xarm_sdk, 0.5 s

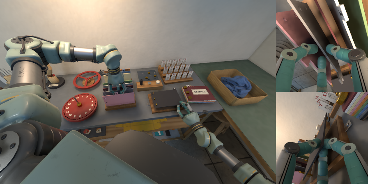R 584 -23 48, 69 72 2, -8 10 -99, 0, tips 0 -10 145, 6 3 145, -4 5 145. L 423 345 141, 0 0 -100, 80 60 0, 19, tips 0 18 147, 15 -9 147, -15 -9 147. Base. Head 28 48. Camera 95 38 624, 59 31 -75, 46 -89 0
right.set_servo_cartesian([584.0, -22.8, 47.6, -88.8, 7.2, -43.4])
right.set_gripper_position(0)
right.move_thumb(0.0, -9.7, 145.4)
right.move_index(6.1, 3.4, 145.0)
right.move_middle(-3.5, 4.7, 145.3)
left.set_servo_cartesian([422.6, 344.8, 141.2, 179.9, 0.0, 126.9])
left.set_gripper_position(113)
left.move_thumb(0.0, 17.8, 146.9)
left.move_index(15.0, -8.9, 146.8)
left.move_middle(-14.9, -8.7, 146.6)
base.move(0.0, 0.0, 0.0)
head.move(27.7, 48.4)

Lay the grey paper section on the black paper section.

right.set_servo_cartesian([584.0, -22.3, 45.3, -89.1, 3.1, -42.9])
right.set_gripper_position(204)
right.move_thumb(0.0, 16.9, 127.5)
right.move_index(-24.4, -13.9, 115.9)
right.move_middle(26.4, -15.2, 115.0)
left.set_servo_cartesian([422.6, 344.7, 141.3, 179.9, 0.0, 126.9])
left.set_gripper_position(46)
left.move_thumb(0.0, 11.8, 146.9)
left.move_index(10.0, -5.9, 146.8)
left.move_middle(-10.9, -5.7, 146.6)
base.move(-0.1, 0.1, 0.0)
head.move(27.6, 48.4)
